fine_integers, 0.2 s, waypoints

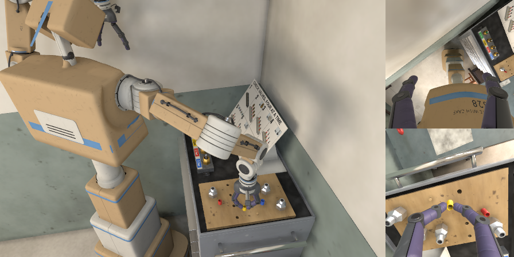R 54 -616 68, 0 0 -100, -26 97 0, 10, tips 0 -13 146, 0 14 146. L 296 60 535, 0 0 -100, 0 -100 0, 126, tips 0 75 146, 0 -74 147. Base. Camera -552 -729 941, 69 36 -63, 42 -91 -6
5414,-61633,6821,-4056,31147,0,981,0,-1288,14576,0,1353,14618,29572,5985,53460,-31401,2,25,12610,0,7456,14602,0,-7408,14653,0,0,0

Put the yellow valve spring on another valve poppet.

6242,-60805,8537,-4058,31154,6,0,0,-481,14262,0,133,14124,29564,5994,53455,-31413,1,11,12610,0,7458,14600,0,-7409,14653,3,-1,3
